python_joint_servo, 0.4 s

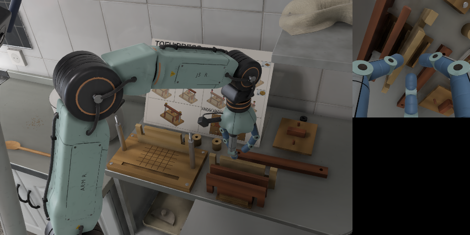R joints 20 3 98 5 68 -38, 409 -134 118, 1 1 -100, 95 30 1, 26, tips 0 -21 147, 18 10 147, -19 10 147. Torso joints 123. Base. Camera -167 -479 774, 56 54 -63, 64 -76 -9
arm.servo_j([0.345, 0.045, 1.707, 0.084, 1.189, -0.671])
arm.gripper.move(0.026)
arm.move_thumb(0.000, -0.021, 0.147)
arm.move_index(0.018, 0.010, 0.147)
arm.move_middle(-0.019, 0.010, 0.147)
torso.move(0.123)
base.move(0.000, 0.000, 0.000)

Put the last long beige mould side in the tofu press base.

arm.servo_j([0.363, 0.076, 1.709, 0.088, 1.158, -0.693])
arm.move_index(0.019, 0.010, 0.147)
